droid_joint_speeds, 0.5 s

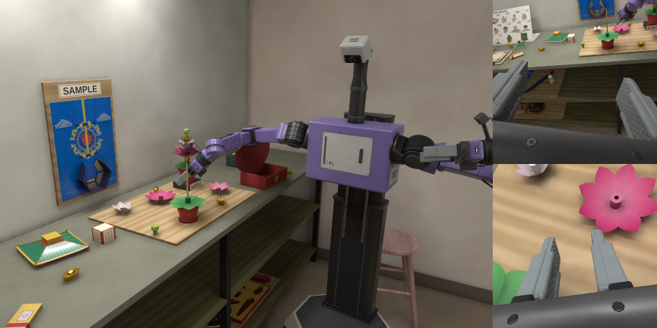R joints 118 111 59 121 8 91 49, 426 -604 934, 41 -60 -69, -84 -54 -2, 35. L joints 149 102 56 106 3 -87 126, 427 335 1200, 29 -94 -15, -91 -23 -35, 94. Torso joints 710. Camera 1512 511 1446, -78 -56 -27, -58 81 2

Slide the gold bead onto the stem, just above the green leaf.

[0.08, -0.16, -0.08, -0.68, 0.10, 0.00, 0.10, 0.54, 0.00, 0.00, 0.00, 0.00, 0.00, 0.00, 0.00, 0.00, 0.000]
